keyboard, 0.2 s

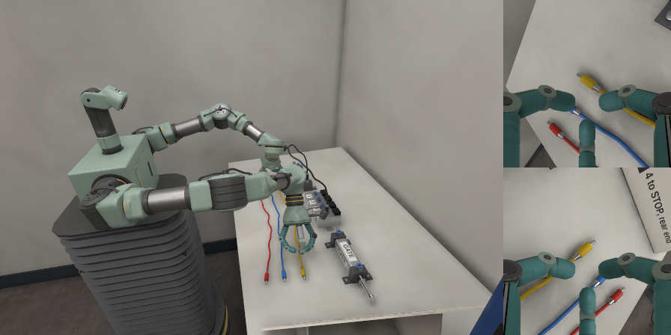R 95 659 590, 2 79 -61, -85 -30 -42, 28, tips 0 -22 132, 19 11 133, -19 11 132. L 23 660 1131, -11 80 59, 92 31 -23, 28, tips 0 22 132, 19 -11 133, -19 -11 133. Base. Camera 718, -5 49 87, 100 9 0

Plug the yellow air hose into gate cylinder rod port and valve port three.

R> d1 f17 s12 e1 L> a2 f17 w12 q3
